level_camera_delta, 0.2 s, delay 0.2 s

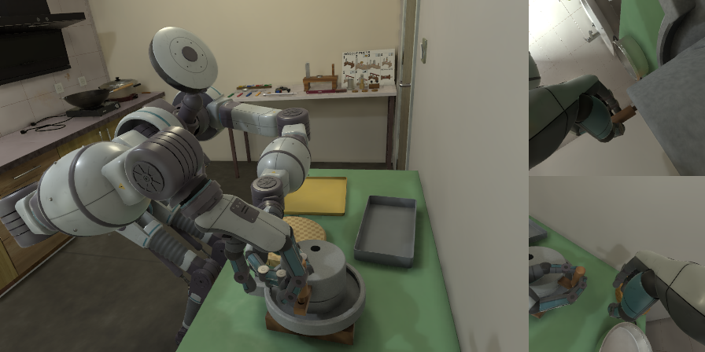R -38 400 449, 0 100 0, 96 0 -27, 37, tips 21 29 153, 30 87 154, 5 87 155. L 15 469 548, 63 6 -77, 78 -8 63, 20, tips 22 -38 153, 30 -79 154, 5 -77 154. Camera 678, -4 42 91, 99 10 0

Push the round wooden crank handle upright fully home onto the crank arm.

R500500500500500500501t500500500i500500500m500500500 L499510500499500500485t501485496i500510497m500506498
